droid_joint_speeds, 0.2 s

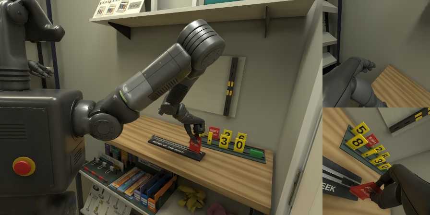R joints 15 134 -43 134 54 -62 99, 242 -577 959, -25 -31 -92, 57 -82 12, 0, tips 15 37 124, 17 53 126, 6 45 63, -10 43 56, -22 41 51. L joints 69 26 -4 92 55 -93 59, 594 207 1190, 20 -80 -56, -97 -25 1, 96, tips 15 12 123, 21 -106 124, 4 -106 125, -13 -107 122, -28 -104 102. Torso joints 253. Base. Camera -453 -324 1308, 96 -11 -27, -10 -99 5

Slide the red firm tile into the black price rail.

[0.19, -0.01, -0.30, -0.07, -0.49, 0.54, -0.34, 1.00, 0.000, 0.000, 0.000, 0.000, 0.000, 0.000, 0.000, 0.000, 0.000, 0.000, 0.000, 0.000, 0.000, 0.000, 0.000, 0.00, 0.00, 0.00, 0.00, 0.00, 0.00, 0.00, 0.00, 0.000, 0.000, 0.000, 0.000, 0.000, 0.000, 0.000, 0.000, 0.000, 0.000, 0.000, 0.000, 0.000, 0.000, 0.000, 0.000, 0.000, 0.000, 0.00]
